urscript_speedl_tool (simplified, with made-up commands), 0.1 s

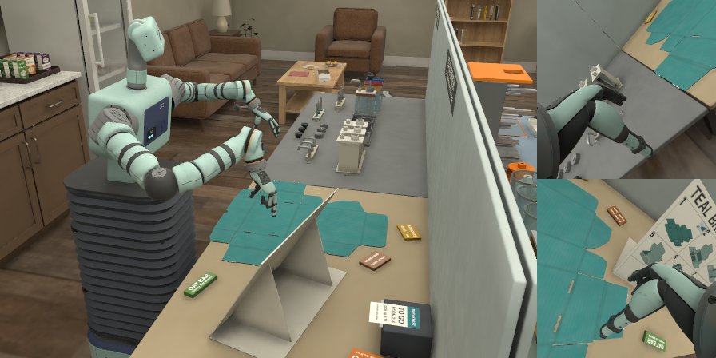R -22 725 1403, -22 95 21, 68 31 -66, 61, tips 13 -10 103, 13 89 104, 5 38 68. L -19 724 2034, 0 100 0, -97 0 25, 81, tips 13 10 103, 18 -89 104, 3 -89 105. Base. Camera 878, 0 41 91, 100 1 0

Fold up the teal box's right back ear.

right: speedl(in_tool([0.000, 0.000, 0.000, 0.00, 0.00, 0.00]), a=5)
right: rq_move(63)
right: set_thumb([0.000, 0.000, 0.000])
right: set_index([0.000, 0.000, 0.000])
right: set_middle([0.000, 0.000, 0.000])
left: speedl(in_tool([0.000, 0.000, 0.000, 0.00, 0.00, 0.00]), a=5)
left: rq_move(0)
left: set_thumb([0.000, 0.000, 0.000])
left: set_index([0.000, 0.000, 0.000])
left: set_middle([0.000, 0.000, 0.000])
set_base([0.000, 0.000, 0.00])
